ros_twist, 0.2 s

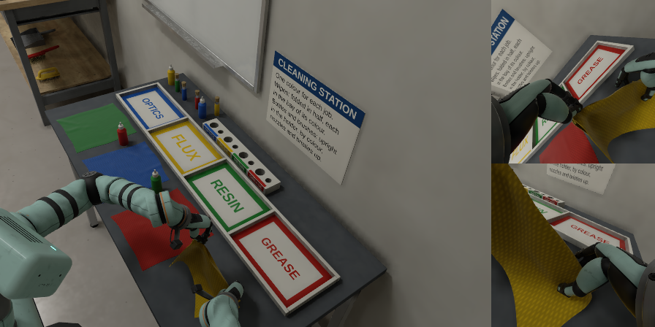R 554 -15 23, -3 47 -88, 100 7 0, 42, tips 13 15 105, 18 87 105, 4 52 106. L 544 96 160, 0 0 -100, -100 7 0, 0, tips 16 -42 101, 19 -45 106, 6 -40 102. Base. Camera 209 -465 1066, 47 56 -68, 80 -59 7

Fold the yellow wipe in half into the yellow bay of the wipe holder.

right_twist: {linear: {x: 0.000, y: 0.000, z: 0.000}, angular: {x: 0.00, y: 0.00, z: 0.00}}
right_gripper: {position: 0.036}
right_thumb: {thumb_x: 0.000, thumb_y: 0.017, thumb_z: 0.000}
right_index: {index_x: 0.000, index_y: 0.000, index_z: 0.000}
right_middle: {middle_x: 0.000, middle_y: -0.019, middle_z: 0.000}
left_twist: {linear: {x: 0.000, y: 0.000, z: 0.000}, angular: {x: 0.00, y: 0.00, z: 0.00}}
left_gripper: {position: 0.000}
left_thumb: {thumb_x: 0.000, thumb_y: 0.000, thumb_z: 0.000}
left_index: {index_x: 0.000, index_y: 0.000, index_z: 0.000}
left_middle: {middle_x: 0.000, middle_y: 0.000, middle_z: 0.000}
cmd_vel: {linear: {x: 0.000, y: 0.000}, angular: {z: 0.00}}
